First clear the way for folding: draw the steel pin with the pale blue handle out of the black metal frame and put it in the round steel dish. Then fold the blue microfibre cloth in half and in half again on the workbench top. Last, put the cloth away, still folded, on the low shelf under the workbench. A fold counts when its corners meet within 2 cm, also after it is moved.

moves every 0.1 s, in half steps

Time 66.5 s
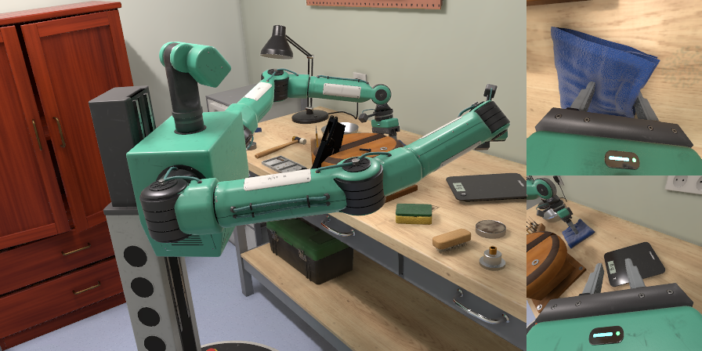C522 R630630590522550584597500475040e536614501 L595679702508598479467522592059e500608724

L502500487489500498490
L501500491489502495490
L500500493487500494500
L499500494489500495497
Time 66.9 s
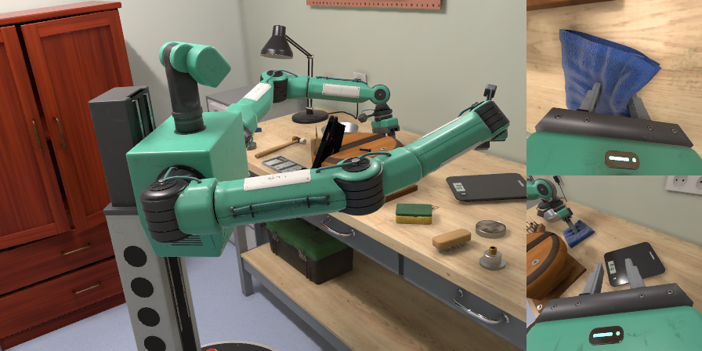C522 R630629591522550584597500475040e536614501 L596679701510596472468530590046e499610725

L499502494491500496500
hold
hold
hold
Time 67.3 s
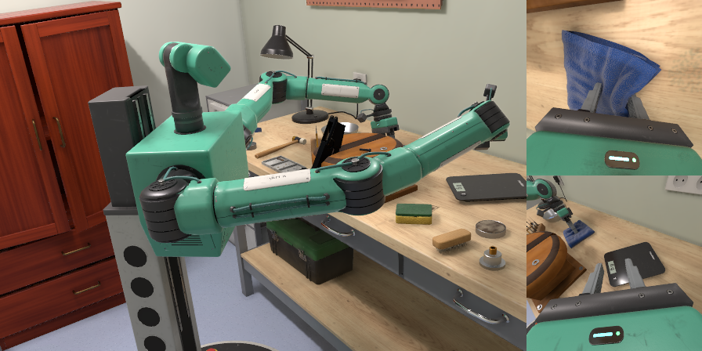C522 R630629591522550584597500475040e536614501 L596678701511595470468532589046e498610725

L499502497492500497496
L499502497485500494500
L498502499481500492496
L498504499481500492500
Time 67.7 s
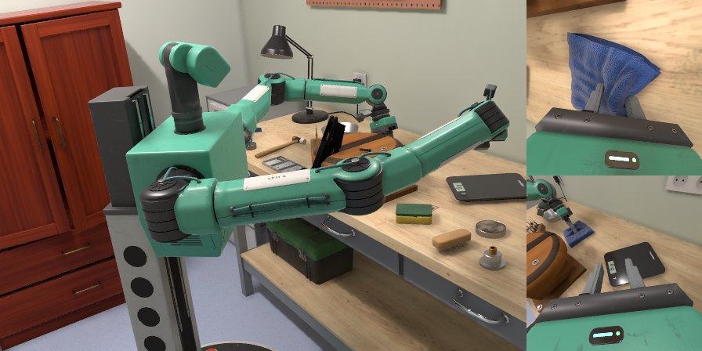C522 R630629590522550584597500475040e536614501 L596678701514591461469541586038e496612726

L497504501486500495496
hold
L498502499497500498496
L497502501497500498500
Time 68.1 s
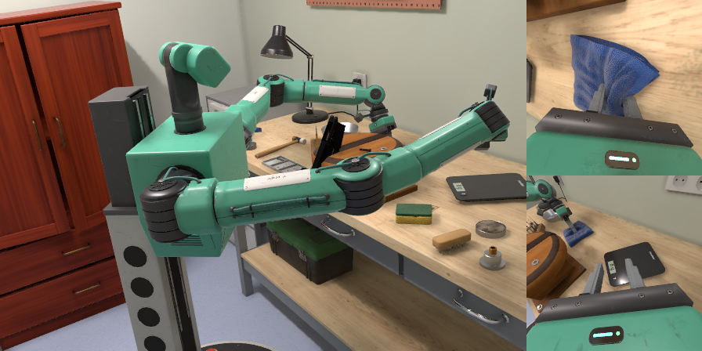C522 R630630590522550584597500475040e536614501 L595678701515589457470546584030e495614727

L497500501497500498496
hold
L498500499500500500496
hold
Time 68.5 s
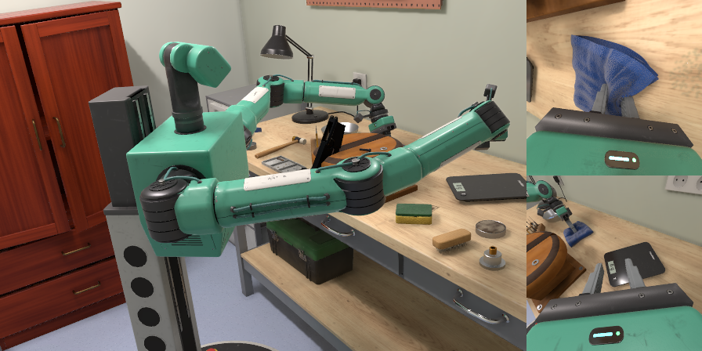C522 R630630591522550584597500475040e536614501 L596679701515588456470547583023e495614727

L498498499501500498496
R497498498
L497498501500500500496
hold
